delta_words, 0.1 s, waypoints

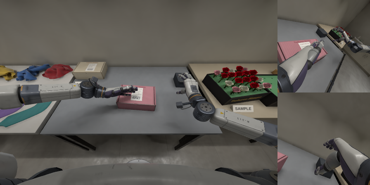R 252 418 421, -13 64 76, 7 -76 65, 94, tips 15 -8 124, 21 101 125, 4 101 125, -13 101 122, -28 100 105. L -54 433 303, 75 38 -55, -55 -11 -83, 30, tips 55 -104 74, 27 -143 97, 4 -153 102, -18 -145 98, -41 -120 89. Base. Head 0 50. Camera 592, 0 76 65, 100 0 0

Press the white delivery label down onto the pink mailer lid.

R away 1 tipaway 0 close 1t500500500i500500500m500501500r500499500l500500500 L left 32 up 13 away 12 tipaway 2 ccw 10 tipleft 3 close 1t500500501i500500501m500501500r500501500l501497496 B500499500 E499500
